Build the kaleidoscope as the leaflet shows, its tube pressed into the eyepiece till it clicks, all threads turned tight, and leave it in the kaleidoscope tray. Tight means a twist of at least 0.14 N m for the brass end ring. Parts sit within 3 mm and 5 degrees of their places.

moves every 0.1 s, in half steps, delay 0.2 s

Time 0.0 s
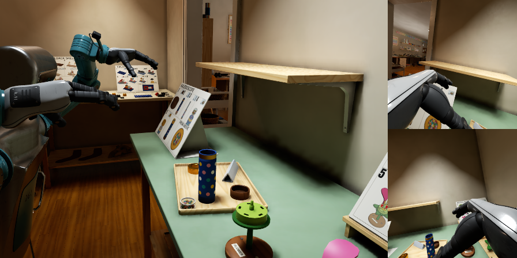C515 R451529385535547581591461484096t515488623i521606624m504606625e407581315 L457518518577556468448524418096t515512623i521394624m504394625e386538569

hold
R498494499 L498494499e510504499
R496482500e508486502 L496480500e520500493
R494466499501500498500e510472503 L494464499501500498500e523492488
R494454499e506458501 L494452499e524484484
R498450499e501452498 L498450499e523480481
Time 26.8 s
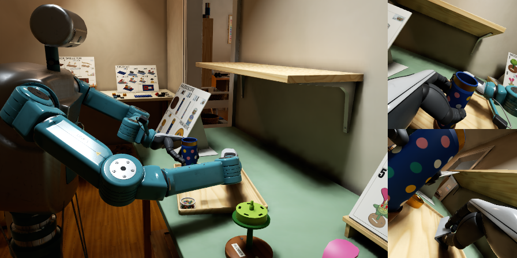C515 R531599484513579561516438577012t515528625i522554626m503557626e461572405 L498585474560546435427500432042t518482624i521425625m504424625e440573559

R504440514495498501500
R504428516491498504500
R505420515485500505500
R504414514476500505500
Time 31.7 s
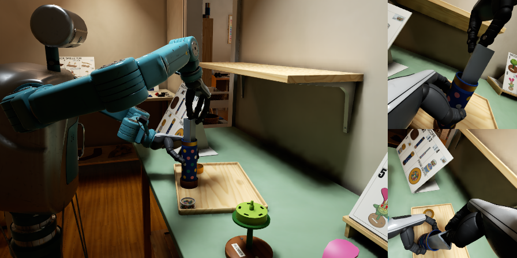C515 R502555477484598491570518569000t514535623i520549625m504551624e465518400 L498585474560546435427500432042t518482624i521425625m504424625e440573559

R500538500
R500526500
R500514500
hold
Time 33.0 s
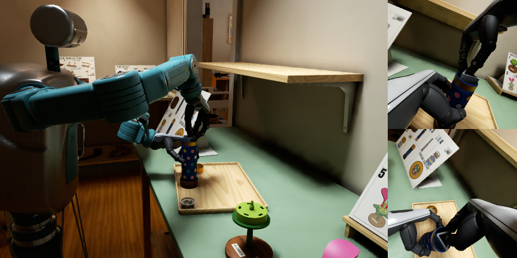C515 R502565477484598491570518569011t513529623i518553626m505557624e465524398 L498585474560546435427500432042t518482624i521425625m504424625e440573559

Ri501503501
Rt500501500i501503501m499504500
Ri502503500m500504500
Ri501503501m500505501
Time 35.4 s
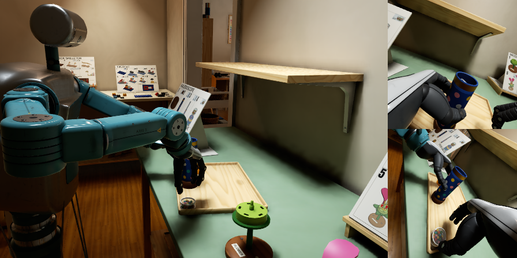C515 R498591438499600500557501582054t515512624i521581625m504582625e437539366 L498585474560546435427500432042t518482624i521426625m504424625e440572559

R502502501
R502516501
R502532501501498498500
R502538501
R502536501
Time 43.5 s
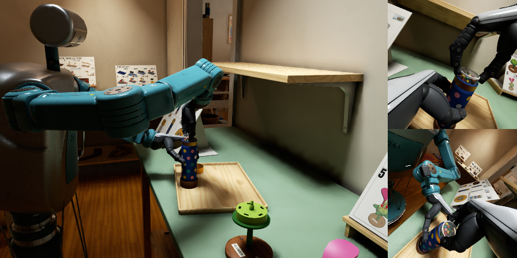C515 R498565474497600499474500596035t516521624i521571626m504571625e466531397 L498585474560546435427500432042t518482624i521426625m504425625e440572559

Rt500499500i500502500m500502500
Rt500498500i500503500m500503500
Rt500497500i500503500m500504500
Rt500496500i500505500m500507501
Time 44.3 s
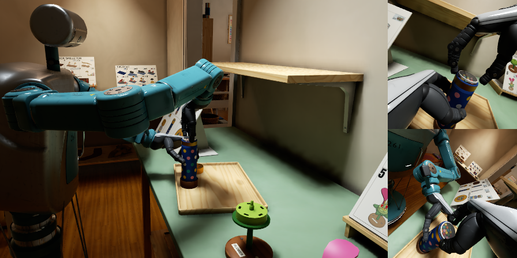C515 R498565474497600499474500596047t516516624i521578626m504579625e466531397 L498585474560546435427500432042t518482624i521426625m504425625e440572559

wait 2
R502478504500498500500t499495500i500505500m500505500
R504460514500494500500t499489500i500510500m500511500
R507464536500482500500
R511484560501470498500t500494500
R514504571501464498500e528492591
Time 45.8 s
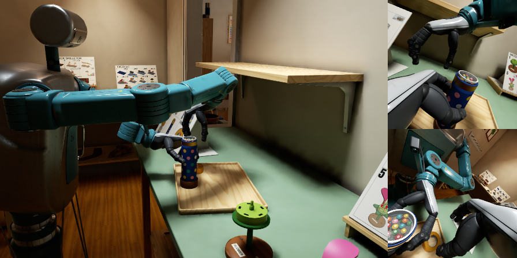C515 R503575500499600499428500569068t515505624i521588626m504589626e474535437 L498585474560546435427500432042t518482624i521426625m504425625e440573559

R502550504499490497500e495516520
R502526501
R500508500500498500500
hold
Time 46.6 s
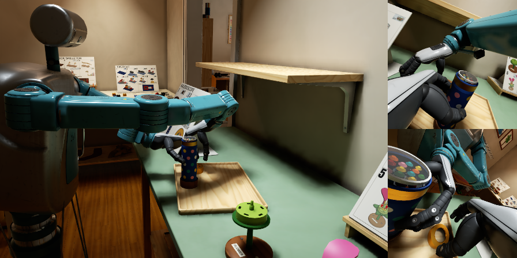C515 R503592502500600500419500558068t515505624i521588626m504589626e473542446 L498585474560546435427500432042t518482624i521426625m504425625e440573559

R501536498
R499530502
R500526500
hold
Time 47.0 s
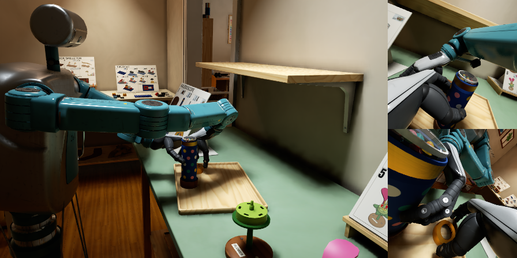C515 R503599502500600500419500559068t515505624i521588626m504589626e472546446 L498585474560546435427500432042t518482624i521426625m504425625e440573559

R500506500
hold
hold
Rt500503500i500499500m500497500
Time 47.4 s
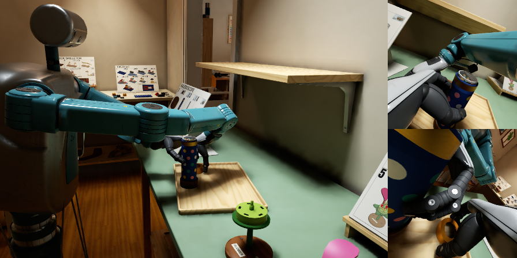C515 R503603502500600500419500559068t515505624i521588626m504589626e472548446 L498585474560546435427500432042t518482624i521426625m504425625e440573559

Rt500505500i500497500m500495500
Rt500505500m500495500
Rt500504500i500497500m500495500
Rt500504500i500496500m500495500
Rt500504500i500496500m500495500
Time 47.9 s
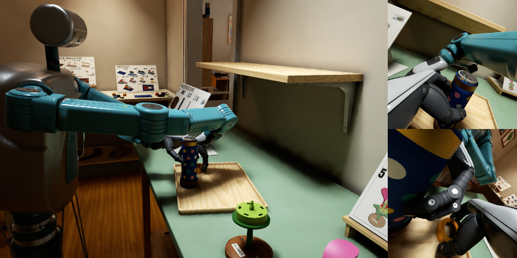C515 R503603502500600500419500559059t515510624i521585626m504583626e472548446 L498585474560546435427500432042t518482624i521426625m504425625e440573559

Rt500504500i500496500m500495500
Rt500499500i500496500m500500499
Ri500495500
Rt500504500i500498500m500498500
Rt501512499i500495499m500495500
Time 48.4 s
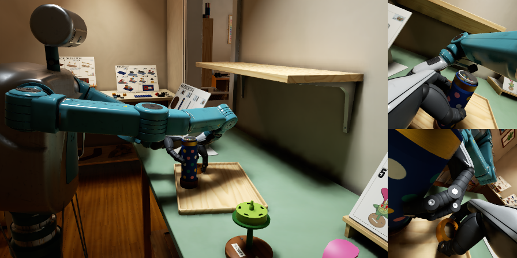C515 R503603502500600500419500559054t515511625i521580626m504580625e472548446 L498585474560546435427500432042t518482624i521426625m504425625e440573559

Rt501520497i500491498m500493499
Rt501520497i500490498
Rt501520497i499488498m500491498
R500496500
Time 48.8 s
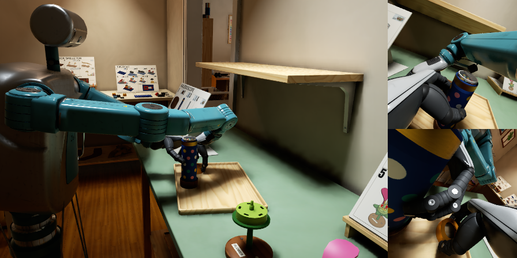C515 R503603502500600500419500559051t515513624i521579625m504579625e472548446 L498585474560546435427500432042t518482624i521426625m504425625e440573559

R500476500500498500500
R502452501500494500500
R500426500499490502500
R500406500499488502500e498444515
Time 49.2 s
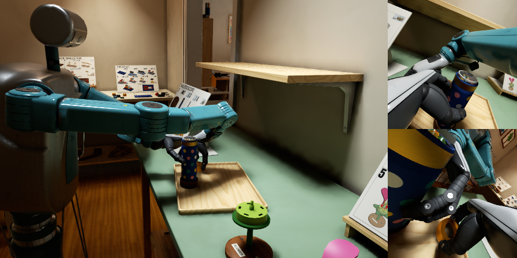C515 R503599502500600500418500558051t516513624i521579625m503579625e472547446 L498585474560546435427500432042t518482624i521426625m504425625e440573559

R499394495500486500500e499438513
R497392485500484500500e495440513
R493396473500482500500
R490404457497478501500
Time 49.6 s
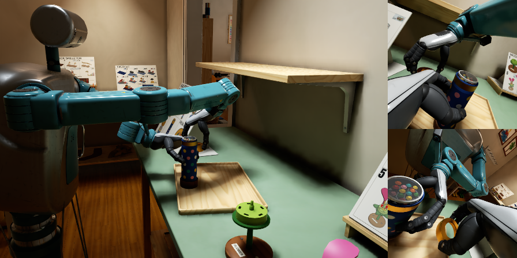C515 R503576501500600500413500549051t516513624i521579625m503579625e472534449 L498585474560546435427500432042t518482624i521426625m504425625e440573559

R488420437497472501500e500454468
R487436420500470500500e502446437
R484464409500472500500e501452415
R484490409499474502500e499468418
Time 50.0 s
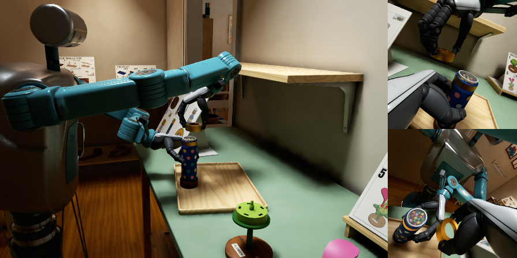C515 R501558488501600500405501531051t516513624i521579625m503579625e472523442 L498585474560546435427500432042t518482624i521426625m504425625e440572559

R489516436498482503500t499519497i500488499e498492441
R492528465499490502500
R496522486
hold
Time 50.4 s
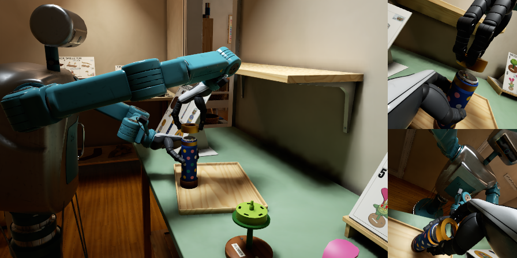C515 R498559475500600500402500518051t515513624i521579625m503579625e472519430 L498585474560546435427500432042t518482624i521426625m504425625e440573559

hold
hold
R501510498501500503500
R501518498
R501518498502500501500
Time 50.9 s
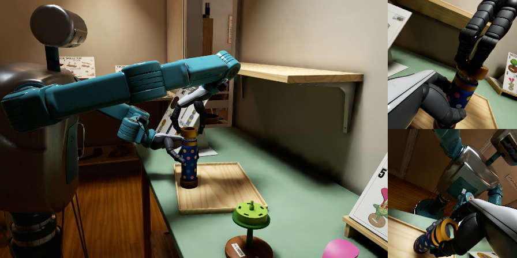C515 R498560474500600499401500517051t514513624i521579626m503579625e472520427 L498585474560546435427500432042t518482624i521426625m504425625e440573559

R500514500
R500514500
R500514500t502520497m501491498
hold
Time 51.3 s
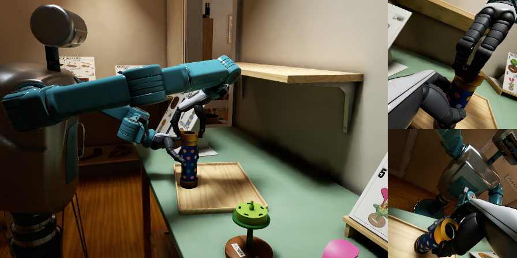C515 R498564473499600500401499517051t514513624i521579626m503579625e473522426 L498585474560546435427500432042t518482624i521426625m504425625e440573559

R502504501
hold
hold
R500504500500528500500
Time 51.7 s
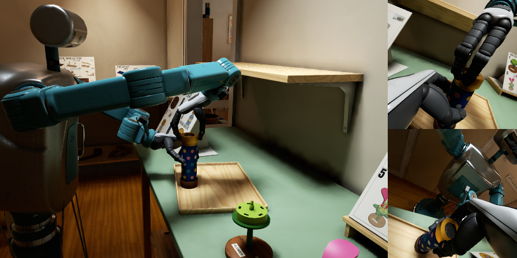C515 R498565473499600501401499517051t515513624i521579626m504579625e473523426 L498585474560546435427500432042t518482624i521426625m504425625e440573559

R500504500500558500500e493496445
R501506498500584500500 Lm500508498
R500506500499602502500e476492402
R500504500499610502500
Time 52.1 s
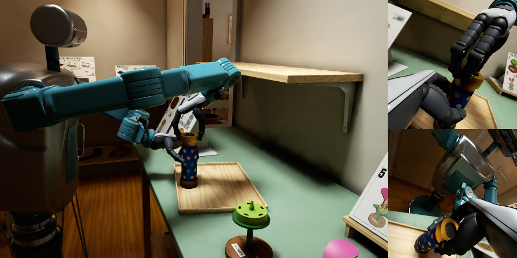C515 R498565473500600501407500536051t515513624i521579626m504579625e472522421 L498585474560546435427500432042t518482624i521426625m504425625e440573559

R500504500500612500500
R500506500500612500500e452476412
R501506498502610501500
R500504500502602501500e452454451
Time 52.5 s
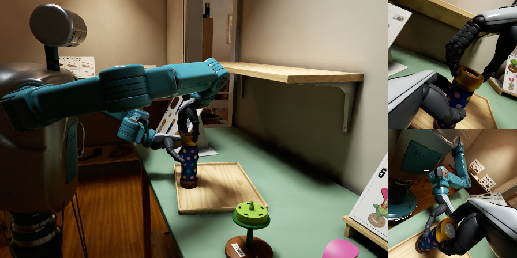C515 R498565474500600499459501591051t515513624i521579626m504579625e465520400 L498585474560546435427500432042t518482624i521426625m504424625e440572559

R500504500502594501500e458438477
R500504500500586500500
R500504500500580500500
R501506498499578502500e483450520
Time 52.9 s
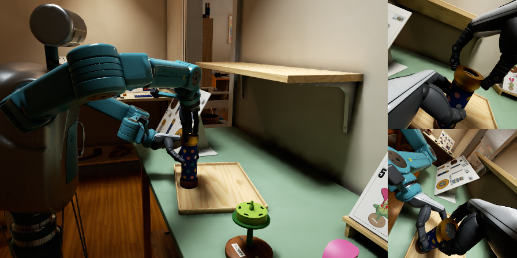C515 R498565474500600500539500592051t515513624i521579626m504579625e454506390 L498585474560546435427500432042t518482624i521426625m504425625e440572559

R500506500499582502500e501478522
R500506500499588502500e518496529
R501506498500594500500e529502545
R501506498500602500500
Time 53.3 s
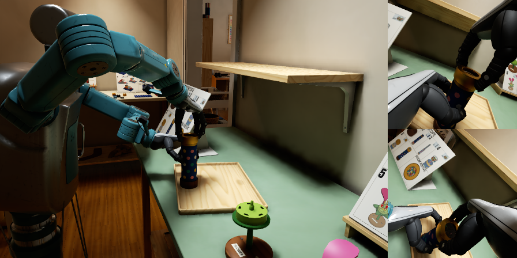C515 R498565474499600500579501561051t515513624i521579626m504579625e452500393 L498585474560546435427500432042t518482624i521426625m504424625e440573559

R502506501499608502500
R502504501497612501500t503520497
R501504498497612501500e520480609
R501504498497612501500
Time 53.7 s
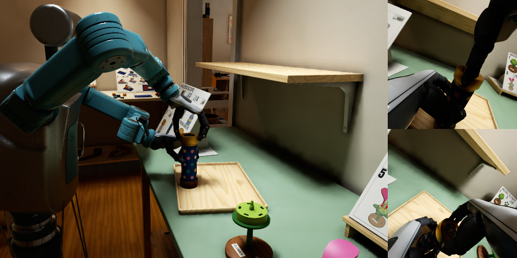C515 R498566474499600501598501482051t515513624i521579626m504579625e459496412 L498585474560546435427500432042t518482624i521426625m504424625e440573559

R500504500497612501500
R500504500499610502500e514514587
R500504500499610502500
R500504500499612502500e512526567
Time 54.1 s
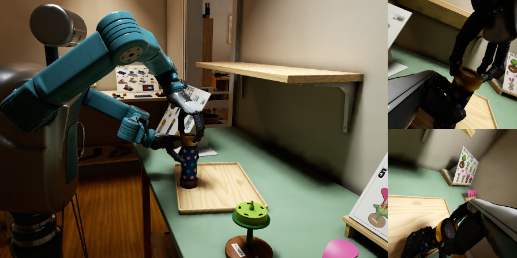C515 R498566474500600501562501422051t516513624i521579626m504579625e462496427 L498585474560546435427500432042t518482624i521426625m504425625e440572559

R500504500497608501500
R500504500498594499500
R500504500500574500500e507520527
R502504501500540500500
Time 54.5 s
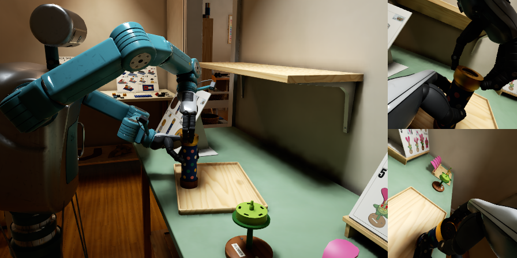C515 R498566474499600500487500401051t516513624i521579626m504579625e464501441 L498585474560546435427500432042t518482624i521426625m504424625e440572559

R502504501500514500500
hold
hold
R501502498t500513499i499492499m500494499
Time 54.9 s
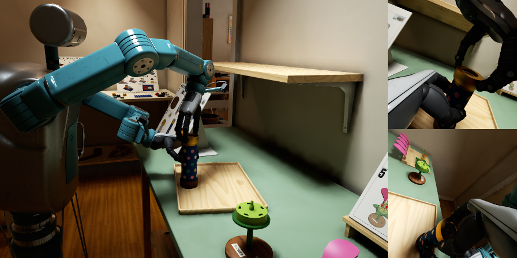C515 R498566474499600500454500411051t516513624i521579626m504579625e465503445 L498585474560546435427500432042t518482624i521426625m504424625e440572559

Rt500503500i500498500m500499500
Rt500499500i500501500m500501500
R502502504500496500500t500499500i500502500m500502500
R502502504500472500500t500499500i500502500m500502500
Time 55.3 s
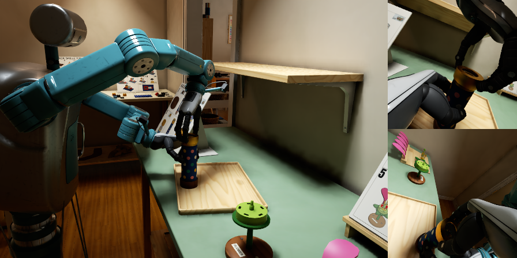C515 R498566473499600501454500411052t516512624i521579626m504579625e465503444 L498585474560546435427500432042t518482624i521426625m504424625e440572559

R501502503500446500500t500498500i500502500m500502500e488476493
R501500503501418498500t500495500i500506500m500507500
R501500503501400498500i500507500m500506500
R499500502500392500500i500504500
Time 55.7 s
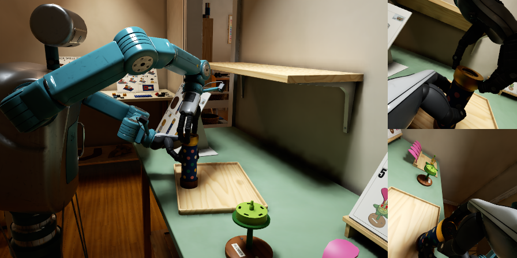C515 R499566474499600500473500404057t516510624i521582626m504582625e464501444 L498585474560546435427500432042t518482624i521426625m504425625e440572559

R497500501500392500500m500501500e493484424
R497500501502392501500t499500500i500499500
R500500500502392501500
R498498499501392498500e485500403
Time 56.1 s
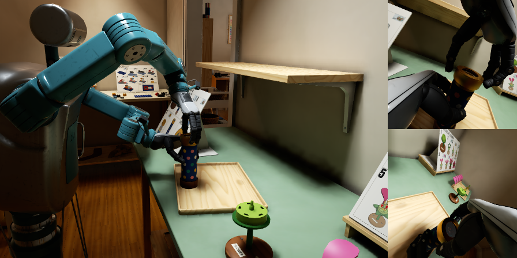C515 R498566474499600500548500412066t516506624i521588626m504587625e461495433 L498585474560546435427500432042t518482624i521426625m504424625e440572559

R498500499501392498500
R498500499502390501500e481526394
R499502497502392501500
R499502497502396501500
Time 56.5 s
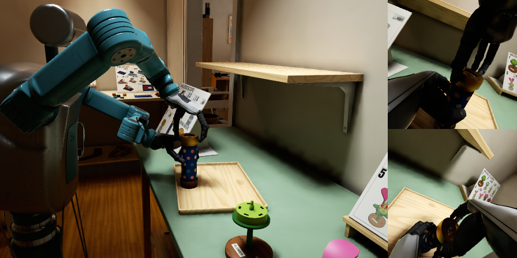C515 R498566474500600500599500485066t515506624i521587626m504587625e458497406 L498585474560546435427500432042t518482624i521426625m504424625e440572559

R499502497502400501500e482546427
R502502497502406501500
R502502497502412501500
R504502498502416501500
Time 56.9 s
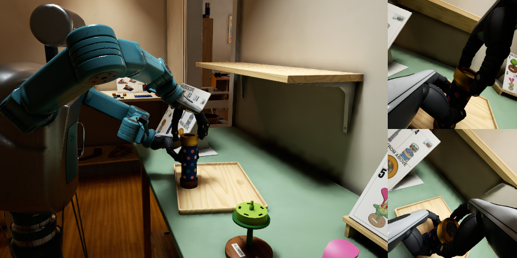C515 R497566474500600500581500558066t515506624i521587626m504587625e454507390 L498585474560546435427500432042t518482624i521426625m504424625e440573559

R504500498502416501500
R502502497500412500500
R502502497500404500500
R503502499500396500500
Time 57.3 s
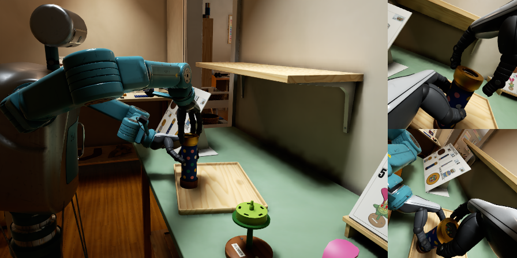C515 R498566474499600500531500595066t515506624i521587626m504587625e458517388 L498585474560546435427500432042t518482624i521426625m504425625e440573559

R502500501502392501500e548526572
R502500501500390500500
R503502499501388498500
R503502499500390500500e534504608
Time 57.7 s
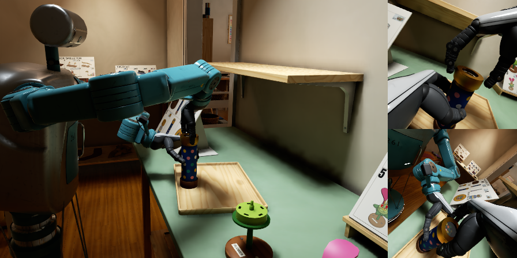C515 R498566473499600501456499590066t515506624i521587626m504587625e467524402 L498585474560546435427500432042t518482624i521426625m504424625e440573559

R502502501498400499500
R502500501497414498500
R500502500497442498500
hold
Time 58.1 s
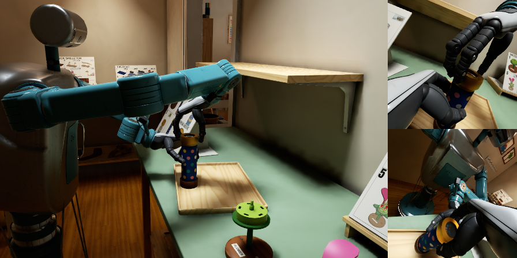C515 R498566473499600502409498542066t515506624i521587626m504587625e472525418 L498585474560546435427500432042t518482624i521426625m504425625e440572559

R501500498
R503500499498500499500
hold
Rt500501500m500499500
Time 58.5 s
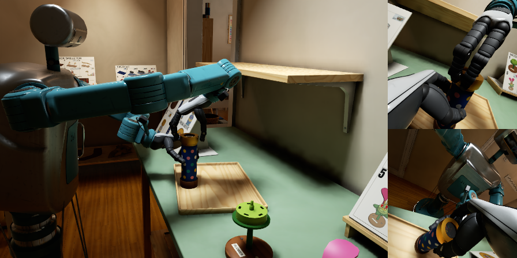C515 R498566473499600501402499517066t515506624i521587626m504587625e473525426 L498585474560546435427500432042t518482624i521426625m504424625e440573559

Rt500505500i500496500m500495500
hold
R500500500500502500500t500504500i500496500m500495500
R497500501t500504500i500496500m500495500
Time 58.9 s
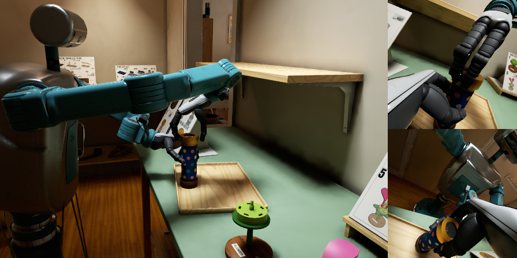C515 R498566473499600501402499517059t515510624i521584626m504584625e473525426 L498585474560546435427500432042t518482624i521426625m504425625e440573559

R497500501500502500500t500504500i500495500m500495500
R496500500500504500500t500499500i500495500m500499500
R496500500t500500499i500499500
R497500501500502500500t501509499i500497499m500498499
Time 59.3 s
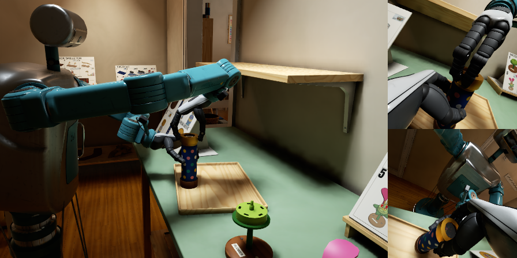C515 R498566473499600501402499519054t515511625i521580626m504580625e473525425 L498585474560546435427500432042t518482624i521426625m504425625e440573559

R499500502500520500500t501516499i500492499m500495499e497494482
R499500502500548500500t501520498i500489498m500494499
R499500502500576500500
R501502503499596502500t502520497i499488498m500493499e476496407
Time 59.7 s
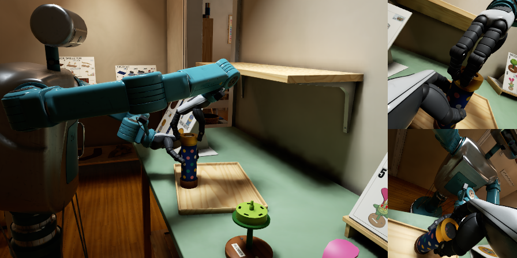C515 R497566474500600500405500530052t515512624i522578625m504579625e473525423 L498585474560546435426500432042t518482624i521426625m504425625e440572559

R501500503499606502500
R501500503500610500500
R502500504500610500500e454478413
R502500504502610501500
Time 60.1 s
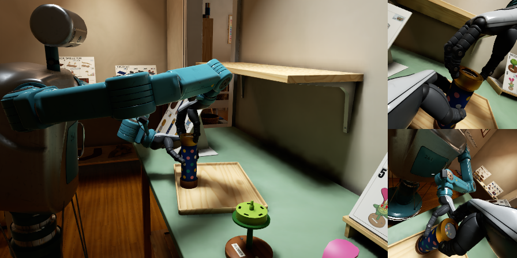C515 R497566474500600499448501585051t514512624i521578625m503578625e469524406 L498585474560546435426500432042t518482624i521426625m504424625e440572559

R503500502503604499500e457460447 Le501500498
R503500502503594499500e463450472
R503500502500588500500
R503500502500586500500
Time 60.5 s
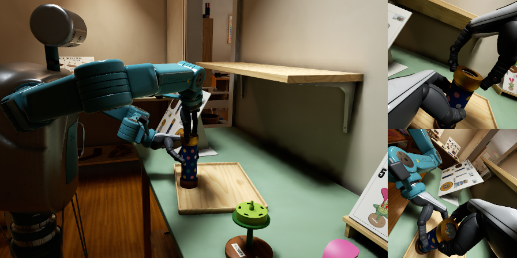C515 R498566475500600500523500597051t515512624i521578625m503578625e459518390 L498585474560546435427500432042t518482624i521426625m504424625e440572559

R504500500500586500500
R504502498499590502500e509484524
R505500499500598500500e524498537
R505500499500606500500
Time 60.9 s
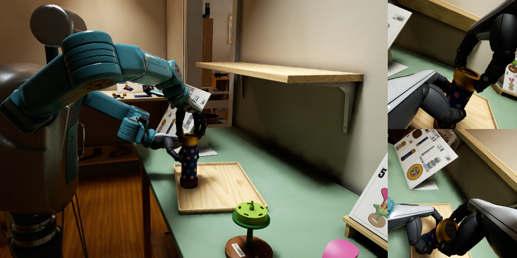C515 R498566475499600500576501565051t515512624i521578625m503578625e454507391 L498585474560546435427500432042t518482624i521426625m504424625e440573559

R504500498500610500500e524462586
R504500498500612500500
R505500496497612501500e522472605
R502500497497612501500e519482606
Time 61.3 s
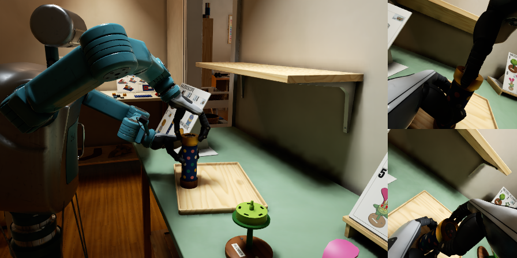C515 R499566474499600501600501493051t515512624i521578625m503578625e459503402 L498585474560546435427500432042t518482624i521426625m504424625e440572559

R500500496497612501500e510484601
R499500495499612502500
R498500496499610502500
R497502498498610503500e513524573
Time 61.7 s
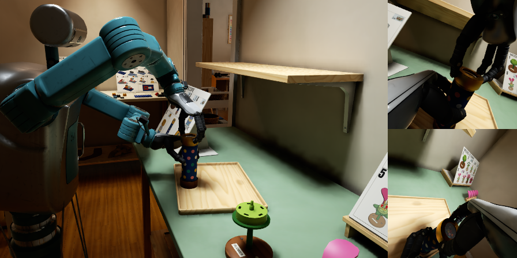C515 R499566473500600501554501416051t515512624i521578625m503578625e463498428 L498585474560546435427500432042t518482624i521426625m504425625e440572559

R497500498498612503500
R497500498499600502500
R497502498499580502500e507518532
R496502500499562502500e485484542
